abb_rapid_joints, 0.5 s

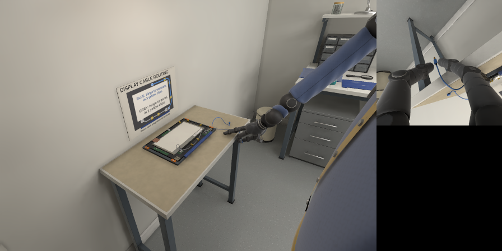R joints 71 78 -124 114 -1 -38 49, 615 -534 786, 60 -5 -80, 56 74 38, 57, tips 0 -24 177, 15 6 175, -15 104 173. Torso joints 838. Base. Camera 164 330 1468, 61 -59 -52, -72 -70 -5
MoveAbsJ [70.9,77.8,-123.7,114.3,-1.1,-37.6,49.5], vmax, fine, tool0;
g_MoveTo 56.5;
Set_thumb [0.0,-24.0,176.6];
Set_index [15.2,5.8,175.5];
Set_middle [-15.2,104.1,172.6];
Set_torso [837.5];
Set_base [0.0,0.0,0.0];

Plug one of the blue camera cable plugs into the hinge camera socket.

MoveAbsJ [71.0,77.5,-123.6,114.2,-2.2,-38.1,50.0], vmax, fine, tool0;
g_MoveTo 58.1;
Set_thumb [0.0,-22.1,176.6];
Set_index [15.2,5.7,175.5];
Set_middle [-15.2,109.1,166.8];
